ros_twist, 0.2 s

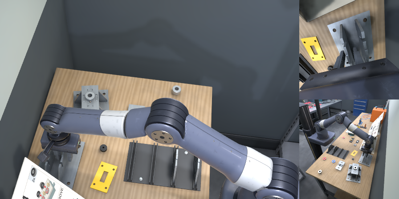R 692 -86 873, 0 1 -100, 100 -3 0, 28. Base. Camera 413 516 2092, 2 -58 -81, -99 -11 6

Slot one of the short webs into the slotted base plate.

twist: {linear: {x: -0.001, y: 0.000, z: 0.075}, angular: {x: 0.00, y: 0.00, z: 0.00}}
gripper: {position: 0.028}
cmd_vel: {linear: {x: 0.000, y: 0.000}, angular: {z: 0.00}}
